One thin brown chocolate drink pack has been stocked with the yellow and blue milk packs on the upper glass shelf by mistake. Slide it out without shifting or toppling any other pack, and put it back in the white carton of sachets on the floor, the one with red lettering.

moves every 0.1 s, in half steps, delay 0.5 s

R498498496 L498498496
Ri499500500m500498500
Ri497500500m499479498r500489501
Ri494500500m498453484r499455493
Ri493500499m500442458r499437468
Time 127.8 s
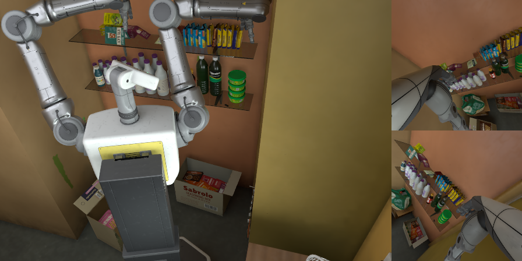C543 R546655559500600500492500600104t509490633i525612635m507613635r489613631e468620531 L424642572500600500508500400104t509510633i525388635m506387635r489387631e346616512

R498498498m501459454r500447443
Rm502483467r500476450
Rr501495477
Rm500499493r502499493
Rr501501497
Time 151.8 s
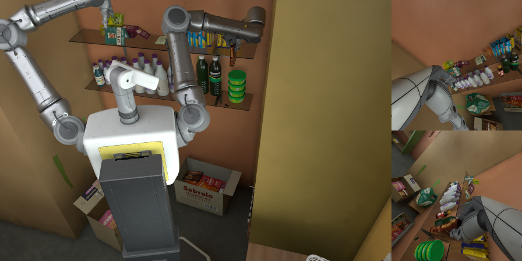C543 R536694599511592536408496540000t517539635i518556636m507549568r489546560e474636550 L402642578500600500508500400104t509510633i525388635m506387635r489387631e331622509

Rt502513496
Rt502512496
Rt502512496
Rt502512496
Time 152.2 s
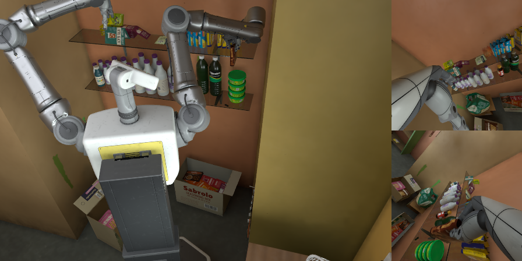C543 R536694599512593536408496540000t517539635i518556636m507549568r489546560e474636550 L402642578500600500508500400104t509510633i525388635m506387635r489387631e331622509

Rt502513496
Rt502513496
Rt502512496
Rt502512496
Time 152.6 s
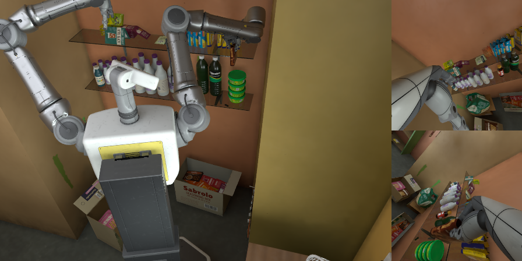C543 R536693599512593536408496540000t517539635i518556636m507549568r489546560e474636550 L402642578500600500508500400104t509510633i525388635m506387635r489387631e331622509

Rt502512496
Rt502512497
Rt502512497
Rt502512497
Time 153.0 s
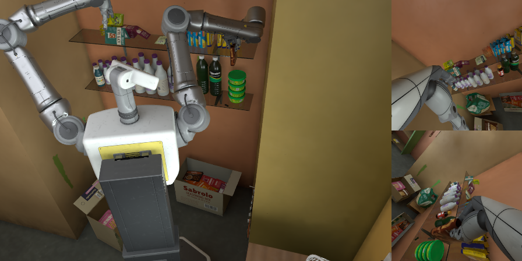C543 R536693599512593536408496540000t517539635i518556636m507549568r489546560e474636550 L402642578500600500508500400104t509510633i525388635m506387635r489387631e331622509

Rt502513496
Rt502513496
Rt502512496
Rt502512496
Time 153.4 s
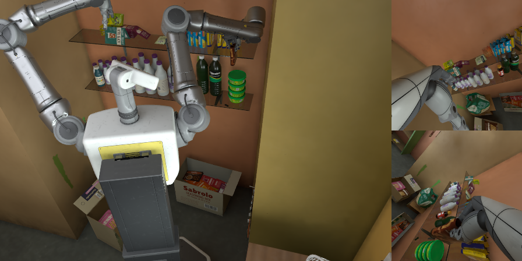C543 R536693599512593536408496540000t517539635i518556636m507549568r489546560e474636550 L402642578500600500508500400104t509510633i525388635m506387635r489387631e331622509

Rt502512496
Rt502512496
Rt502512496
Rt502512497
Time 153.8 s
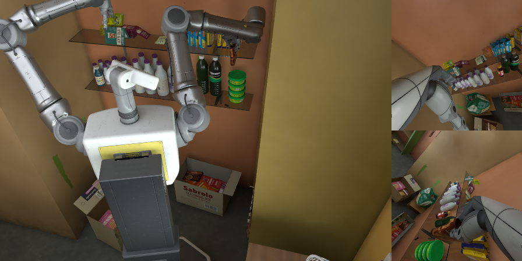C543 R536693599512593536408496540000t517539635i518556636m507549568r489546560e474636550 L402642578500600500508500400104t509510633i525388635m506387635r489387631e331622509

Rt502512497
Rt502513497
Rt502513496
Rt502513496
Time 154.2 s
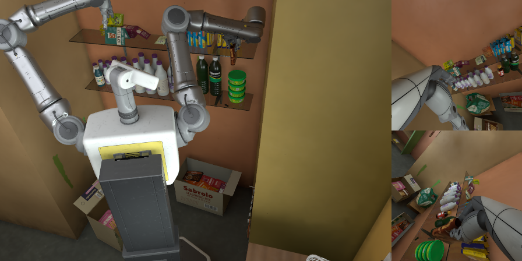C543 R536693599512593536408496540000t517539635i518556636m507549568r489546560e474636550 L402642578500600500508500400104t509510633i525388635m506387635r489387631e331622509

Rt502513496
Rt502512496
Rt502512496
Rt502513496
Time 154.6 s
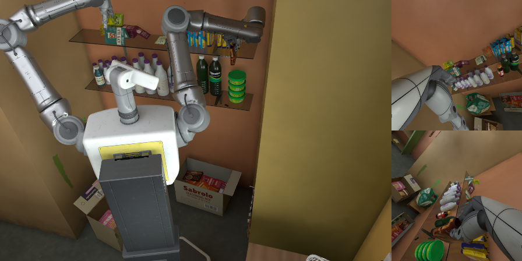C543 R536693599512593536408496540000t517539635i518556636m507549568r489546560e474636550 L402642578500600500508500400104t509510633i525388635m506387635r489387631e331622509

Rt502513496
Rt502512496
Rt502512496
Rt502512497
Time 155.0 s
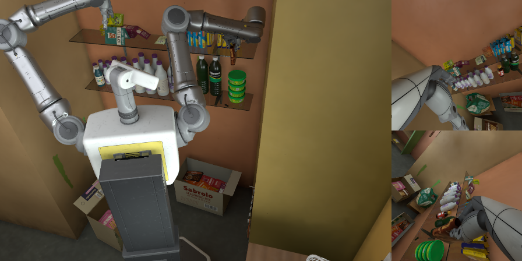C543 R536693599512593536408496540000t517539635i518556636m507549568r489546560e474636550 L402642578500600500508500400104t509510633i525388635m506387635r489387631e331622509

Rt502512497
Rt502512497
Rt502512496
Rt502512496
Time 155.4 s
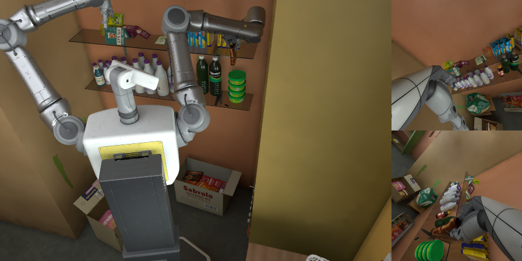C543 R536693599512593536408496540000t517539635i518556636m507549568r489546560e474636550 L402642578500600500508500400104t509510633i525388635m506387635r489387631e331622509

Rt502512496
Rt502512496
Rt502512496
Rt502512496
